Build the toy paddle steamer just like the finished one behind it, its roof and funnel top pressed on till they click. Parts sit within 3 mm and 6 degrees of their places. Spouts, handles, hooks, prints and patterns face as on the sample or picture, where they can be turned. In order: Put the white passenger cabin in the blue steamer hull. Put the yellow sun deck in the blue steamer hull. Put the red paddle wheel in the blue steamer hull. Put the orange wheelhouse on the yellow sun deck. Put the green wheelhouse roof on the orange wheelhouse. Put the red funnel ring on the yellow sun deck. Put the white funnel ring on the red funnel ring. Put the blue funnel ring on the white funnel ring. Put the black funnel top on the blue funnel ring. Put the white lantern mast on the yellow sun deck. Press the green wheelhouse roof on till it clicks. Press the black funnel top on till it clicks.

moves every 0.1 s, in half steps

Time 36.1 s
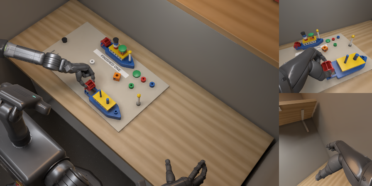C559 R551749335529533590592466482096t515488623i521606624m504606625r487607622l472604602e513820286 L454825464535588467431500428020t516479624i515432626m506455563r490457556l478458551e342771473

L500500500502500504500
L498500501504502507500t500489498
L498500501504502507500
hold
L498502501
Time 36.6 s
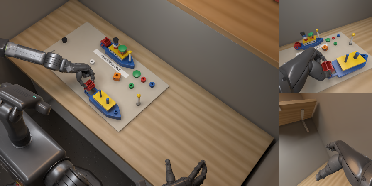C559 R551749335529533590592466482096t515488623i521606624m504606625r487607622l472604602e513820286 L454825464531590468430499429020t515478624i515432626m506455563r490457556l478458551e344770474

L498506501
L498510501
L500510500
L500510500
L500512500
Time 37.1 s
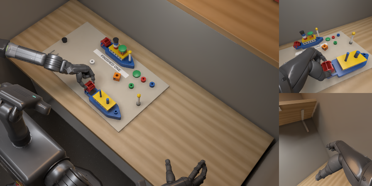C559 R551749335529533590592466482096t515488623i521606624m504606625r487607622l472604602e513820286 L454827464531590468430499429020t515478624i515432626m506455563r490457556l478458551e344771474

L499512503
L499510503
L498510501
L500510500
L500510500
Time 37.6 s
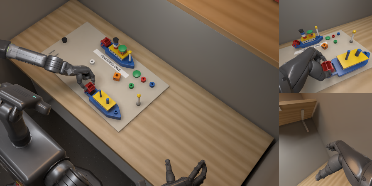C559 R551749335529533590592466482096t515488623i521606624m504606625r487607622l472604602e513820286 L454830464531590468430499429020t515478624i515432626m506455563r490457556l478458551e344772474

L500510500
L498512501
L498512501
L500510500
L500510500
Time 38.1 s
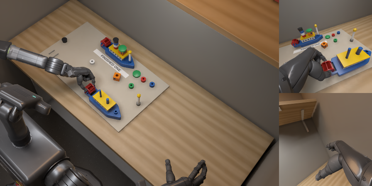C559 R551749335529533590592466482096t515488623i521606624m504606625r487607622l472604602e513820286 L453833464531590468430499429020t515478624i515432626m506455563r490457556l478458551e345773474

L500508500
hold
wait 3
Lt500494499i500505499
L499502503t501500500i500501500
L499500503t500501500i500499500
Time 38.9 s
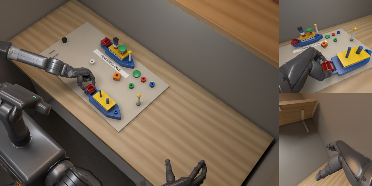C559 R551749335529533590592466482096t515488623i521606624m504606625r487607622l472604602e513820286 L454834464531590468430499429020t515479624i515432626m506455563r490457556l478458551e345774474

Lt500501500i500498500
L500498500t500502500i500497500
L500492500t500502500i500497500
L500468500t499508500i500489500m500501504r500500503l500501503
L501440502t500512500i500485500m500502507r500501503
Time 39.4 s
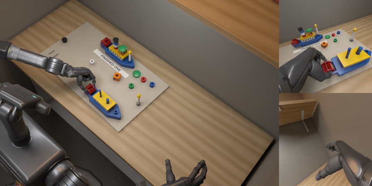C559 R551749335529533590592466482096t515488623i521606624m504606625r487607622l472604602e513820286 L453833464531590468430499429025t515482624i515428626m506455563r490457556l478458551e344773474

L500406500t500512500i500486500m500502507r500502507l501502506e490460494
L501380502t500506500m500500506r500501504l500501503e492450493
L508364507501496502500m500499505l500500503
L519368514501490502500r500500502l500500502
L551388534502478504500
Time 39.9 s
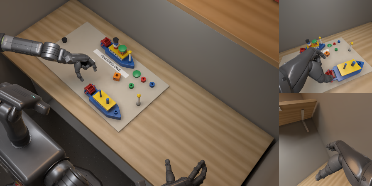C559 R551749335529533590592466482096t515488623i521606624m504606625r487607622l472604602e513820286 L454808465532590469431499427045t515494625i515413626m506457573r490459562l478460557e344762473

L580420554503466505500r500500502e596442516
L602458569504456507500r500500502l501500501e625446516
L610492574507454508500e637460509
L603532571507454508500e633484504
L590566564506460506500r500501501l500501501e625504499
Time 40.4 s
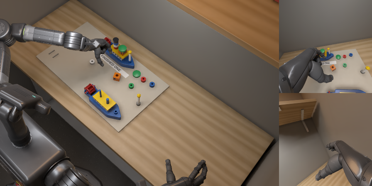C559 R551749335529533590592466482096t515488623i521606624m504606625r487607622l472604602e513820286 L478796481534593484460499408045t515494625i515412626m506456574r490459565l479460559e372752476

L561602544504472503500
L532626526503484501500
L508638510
L497632504e520564507
L496604500e514546504
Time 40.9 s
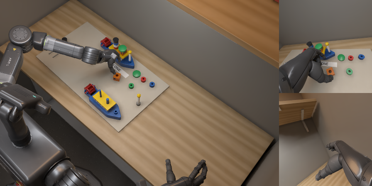C559 R551749335529533590592466482096t515488623i521606624m504606625r487607622l472604602e513820286 L487821488534594490473499404045t515494625i515412626m506456574r490460566l479461560e386764477

L497572499
L499534498
L497514499
hold
hold
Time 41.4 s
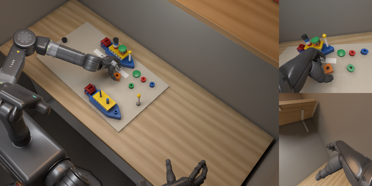C559 R551749335529533590592466482096t515488623i521606624m504606625r487607622l472604602e513820286 L487834487534593490473500404045t515494625i515412626m506456574r490460566l479461560e388768477

hold
hold
hold
L496496500
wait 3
L498514501t500498500i500501500
L498530501t500493500i500507500
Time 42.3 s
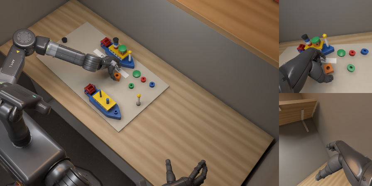C559 R551749335529533590592466482096t515488623i521606624m504606625r487607622l472604602e513820286 L487835487534593490473500404044t515494625i515413626m506456574r490460566l479461560e387768478

L498540501499498498500t500489500i500511500
L498534501t500490500i500511500
L498520501t500491500i500512500
L497506499t500491500i500512500
Lt500491500i500506500
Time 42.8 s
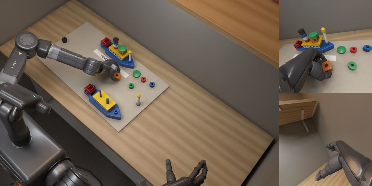C559 R551749335529533590592466482096t515488623i521606624m504606625r487607622l472604602e513820286 L487841488535593490474500403024t515481625i515428626m506456574r490460566l479461560e388773478

Lt500500499i500503499
Lt501496499i501508498m500500499r500500499l500499499
L497492499500506500500t501491498i502514497m500500497r500500497l501500497
L497478495500518500500t501486497i501514496l501500497e489482501
L496466489500534500500m500500497r500500497l501499497e474472503
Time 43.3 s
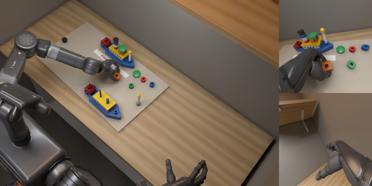C559 R551749335529533590592466482096t515488623i521606624m504606625r487607622l472604602e513820286 L487841487534593489471500404018t515479624i516434625m506456572r490460564l479461558e387772478

L494464481500550500500t501484496i501513496m500500497r500500497l501500497e463474504
L493468474500562500500m500500497l500500498e461474503
L493472472500568500500t501485497i502514497m500500497r500500497l500500498e473474501
L494474473500568500500
L495478475500566500500m500500497r500499497l500499498
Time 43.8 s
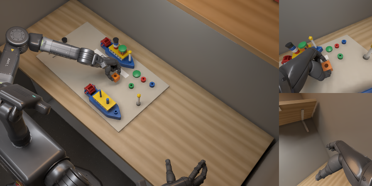C559 R551749335529533590592466482096t515488623i521606624m504606625r487607622l472604602e513820286 L485833481526593475432499427017t515477624i515433625m506456567r491460560l479461554e380765478

L497480474499566498500
L496480472499566498500i503515496m500500497r499499498l500499498
L495482471500566500500
L494482469500568500500
L496482468500570500500m500499499r500499499l500499499
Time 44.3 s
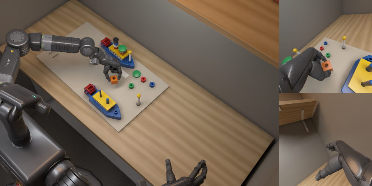C559 R551749335529533590592466482096t515488623i521606624m504606625r487607622l472604602e513820286 L484829473507593465402499479017t515477624i516434626m506456564r490459557l478459551e380771479

L496482468499570498500
L496482468499570498500e551520493
L495482466500570500500t501486497r500498499e558510489
L495480466500570500500e565504485
L495480466500568500500e570504482
